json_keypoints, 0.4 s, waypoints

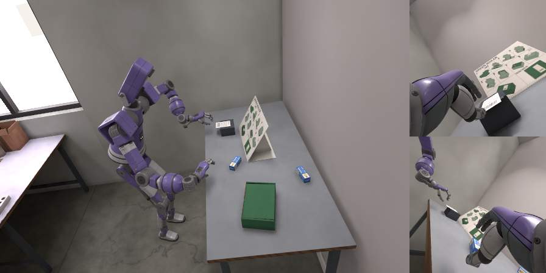R 532 -149 109, 22 65 -73, 23 69 68, 65, tips 15 7 124, 21 87 125, 4 87 125, -12 87 122. L 428 372 112, 73 17 -67, -65 -15 -75, 25, tips 15 -27 124, 21 -67 125, 4 -67 125, -12 -68 122. Base. Camera 987 -1298 1226, -29 76 -58, 96 23 -17
{"right": {"points": [506.0, -226.6, 196.3, 522.4, -178.5, 79.6, 542.0, -119.7, 137.4], "thumb": [15.0, 6.9, 124.3], "index": [21.2, 86.6, 125.2], "middle": [3.8, 86.8, 125.3], "ring": [-12.1, 87.4, 122.0]}, "left": {"points": [341.0, 351.5, 192.0, 413.5, 368.5, 95.2, 442.7, 375.3, 128.7], "thumb": [15.2, -26.9, 124.3], "index": [20.9, -67.0, 125.3], "middle": [4.0, -66.8, 124.9], "ring": [-12.1, -67.5, 122.0]}, "base": [0.0, 0.0, 0.000]}

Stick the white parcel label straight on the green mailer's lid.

{"right": {"points": [506.0, -226.6, 196.3, 522.4, -178.6, 79.6, 542.1, -119.6, 137.5], "thumb": [14.9, 6.8, 124.3], "index": [21.3, 86.3, 125.3], "middle": [3.9, 86.6, 125.3], "ring": [-12.0, 87.5, 122.1]}, "left": {"points": [348.1, 348.9, 147.0, 437.0, 369.5, 65.8, 459.7, 374.9, 104.6], "thumb": [15.4, -27.5, 124.3], "index": [21.1, -66.8, 125.3], "middle": [4.0, -67.1, 125.1]}, "base": [0.1, 0.0, 0.000]}
